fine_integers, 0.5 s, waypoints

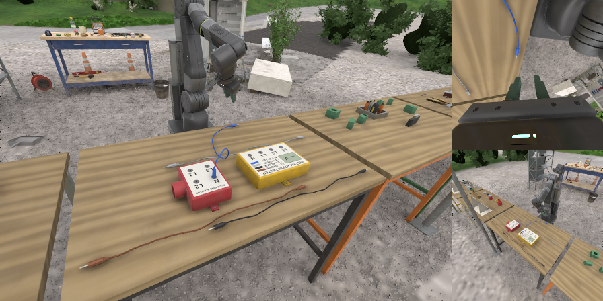R 286 90 174, -40 41 -82, -90 -34 27, 28. Base. Camera 1109 -349 506, -73 39 -56, 43 90 6
28570,8968,17368,-23234,17526,9048,2812,0,0,0

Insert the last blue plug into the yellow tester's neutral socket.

25914,12330,4762,-17781,17075,7736,2812,-1,-11,2
